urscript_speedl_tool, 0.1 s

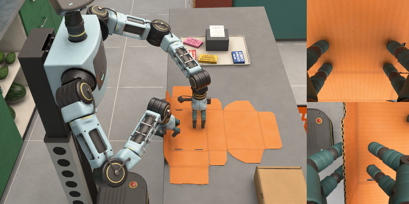R -1 1152 1046, 15 93 33, 99 -13 -6, 26, tips 19 -21 131, 19 21 131, -19 21 132, -19 -21 131. L 135 1194 1154, 0 100 0, 7 0 100, 75, tips 18 45 131, 19 -46 131, -19 -46 131, -19 46 131. Base. Camera 2070, -4 68 73, 100 5 0

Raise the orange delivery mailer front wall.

speedl(in_tool([-0.024, -0.054, -0.014, -0.40, -0.02, -0.32]), a=5) # right
rq_move(214) # right
set_thumb([0.000, 0.096, -0.018]) # right
set_index([0.000, -0.134, -0.039]) # right
set_middle([0.000, -0.135, -0.039]) # right
set_ring([0.000, 0.141, -0.029]) # right
speedl(in_tool([0.000, 0.000, 0.000, 0.00, 0.00, 0.00]), a=5) # left
rq_move(82) # left
set_thumb([0.010, 0.012, 0.009]) # left
set_index([0.000, 0.000, 0.000]) # left
set_middle([0.000, 0.000, 0.000]) # left
set_ring([0.000, 0.000, 0.000]) # left
set_base([0.000, 0.000, 0.00])
